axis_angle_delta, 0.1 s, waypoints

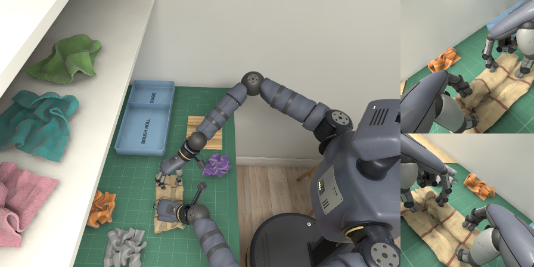R 659 -114 812, 9 24 -97, 91 37 18, 40, tips 15 19 124, 24 74 125, 6 75 125, -10 41 66, -21 40 60. L 650 -3 810, 11 -24 -96, -96 24 -17, 40, tips 15 -19 124, 24 -74 125, 6 -75 125, -10 -40 66, -22 -39 60. Base. Camera 513 447 1840, 3 -63 -78, -100 -4 0

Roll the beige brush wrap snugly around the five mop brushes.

right position: -0.2 0.0 0.0; gripper: 4.0; thumb: 0.0 0.0 0.0; index: 0.0 -0.1 0.0; middle: 0.0 0.0 0.0; little: -0.1 0.0 -0.1
left position: -0.1 -0.1 0.0; rotation: 0.43 0.66 -0.61 0.1; gripper: 4.0; thumb: 0.0 0.0 0.0; index: 0.0 0.0 0.0; ring: 0.0 0.0 0.0; little: 0.1 0.0 -0.1
base: 0.0 0.0 -0.1
